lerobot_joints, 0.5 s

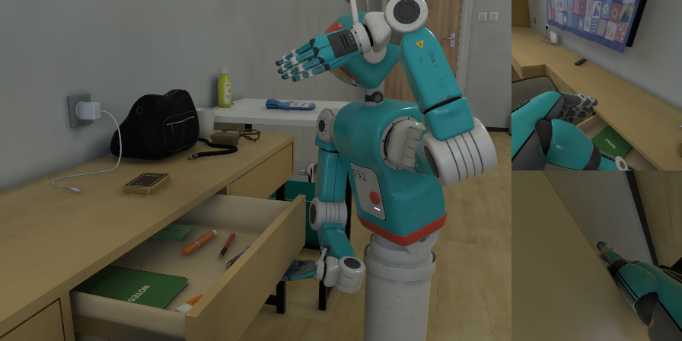R joints 22 4 -74 80 90 101 101, 306 -38 581, 62 -32 72, 64 -33 -70, 0, tips 42 63 53, 15 53 69, 3 55 74, -9 52 70, -22 44 59. L joints 117 59 -33 105 88 -91 96, 373 166 988, 36 -81 -46, -91 -42 3, 63, tips 10 8 81, 14 -69 82, 3 -70 83, -8 -70 80, -19 -69 68. Torso joints 70. Camera 742 831 1020, -40 -88 -26, -91 41 -1
{"right_j1.pos": 21.6, "right_j2.pos": 3.9, "right_j3.pos": -74.1, "right_j4.pos": 80.0, "right_j5.pos": 89.7, "right_j6.pos": 101.5, "right_j7.pos": 100.6, "right_grip.pos": 0, "right_thumb_x.pos": 42.2, "right_thumb_y.pos": 63.4, "right_thumb_z.pos": 52.8, "right_index_x.pos": 15.5, "right_index_y.pos": 52.8, "right_index_z.pos": 68.9, "right_middle_x.pos": 3.2, "right_middle_y.pos": 55.4, "right_middle_z.pos": 73.6, "right_ring_x.pos": -9.2, "right_ring_y.pos": 52.1, "right_ring_z.pos": 69.7, "right_little_x.pos": -21.7, "right_little_y.pos": 44.0, "right_little_z.pos": 59.4, "left_j1.pos": 117.5, "left_j2.pos": 58.6, "left_j3.pos": -32.6, "left_j4.pos": 104.6, "left_j5.pos": 87.5, "left_j6.pos": -90.9, "left_j7.pos": 95.8, "left_grip.pos": 100, "left_thumb_x.pos": 9.9, "left_thumb_y.pos": 7.6, "left_thumb_z.pos": 81.4, "left_index_x.pos": 13.9, "left_index_y.pos": -69.4, "left_index_z.pos": 82.1, "left_middle_x.pos": 2.6, "left_middle_y.pos": -69.7, "left_middle_z.pos": 82.7, "left_ring_x.pos": -8.3, "left_ring_y.pos": -70.2, "left_ring_z.pos": 80.2, "left_little_x.pos": -18.6, "left_little_y.pos": -68.6, "left_little_z.pos": 67.6, "t1.pos": 69.8}

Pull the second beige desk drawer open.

{"right_j1.pos": 20.9, "right_j2.pos": 3.4, "right_j3.pos": -74.1, "right_j4.pos": 79.9, "right_j5.pos": 90.4, "right_j6.pos": 100.8, "right_j7.pos": 101.1, "right_grip.pos": 0, "right_thumb_x.pos": 42.2, "right_thumb_y.pos": 63.5, "right_thumb_z.pos": 52.8, "right_index_x.pos": 15.5, "right_index_y.pos": 52.7, "right_index_z.pos": 68.9, "right_middle_x.pos": 3.2, "right_middle_y.pos": 55.3, "right_middle_z.pos": 73.6, "right_ring_x.pos": -9.2, "right_ring_y.pos": 52.0, "right_ring_z.pos": 69.7, "right_little_x.pos": -22.0, "right_little_y.pos": 43.2, "right_little_z.pos": 59.0, "left_j1.pos": 117.5, "left_j2.pos": 58.6, "left_j3.pos": -32.6, "left_j4.pos": 104.6, "left_j5.pos": 87.5, "left_j6.pos": -90.9, "left_j7.pos": 95.8, "left_grip.pos": 100, "left_thumb_x.pos": 9.9, "left_thumb_y.pos": 7.6, "left_thumb_z.pos": 81.4, "left_index_x.pos": 13.9, "left_index_y.pos": -69.4, "left_index_z.pos": 82.1, "left_middle_x.pos": 2.6, "left_middle_y.pos": -69.7, "left_middle_z.pos": 82.7, "left_ring_x.pos": -8.3, "left_ring_y.pos": -70.2, "left_ring_z.pos": 80.2, "left_little_x.pos": -18.6, "left_little_y.pos": -68.6, "left_little_z.pos": 67.6, "t1.pos": 69.8}
